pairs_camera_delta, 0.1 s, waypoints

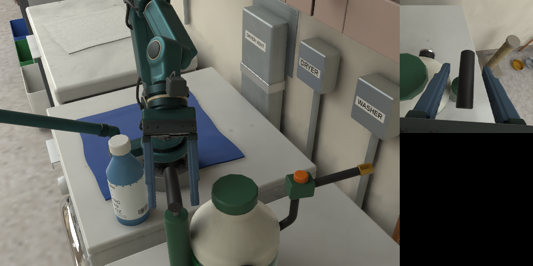R -40 99 640, 7 98 -18, -99 5 -14, 52. Camera 702, -4 -80 -59

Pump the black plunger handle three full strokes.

position x=+0 y=+1 z=+0 rotation rx=+0.3 ry=-0.4 rz=+0.0 grip=-52
